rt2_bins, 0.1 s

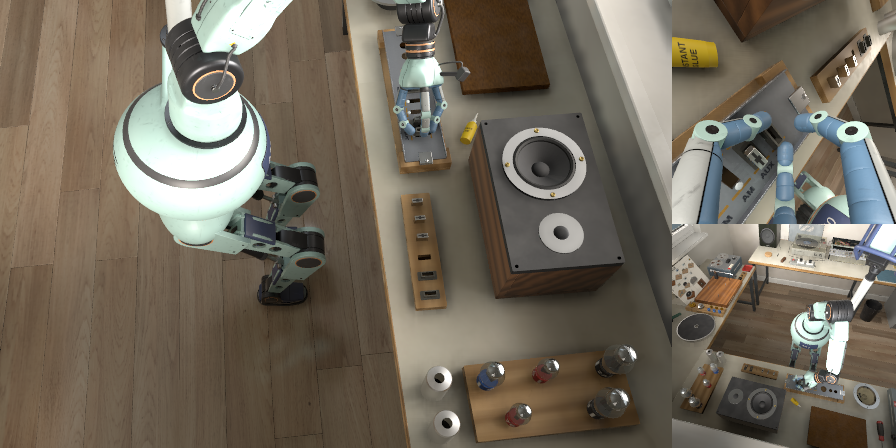R 380 -53 60, -1 -68 -73, -88 -33 33, 30, tips 0 -23 146, 17 11 145, -21 14 146. Base. Camera 135 -799 1202, 3 43 -90, 99 -11 -2

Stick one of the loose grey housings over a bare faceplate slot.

0 128 128 127 128 128 128 229 128 128 128 128 128 128 128 128 128 128 128 128
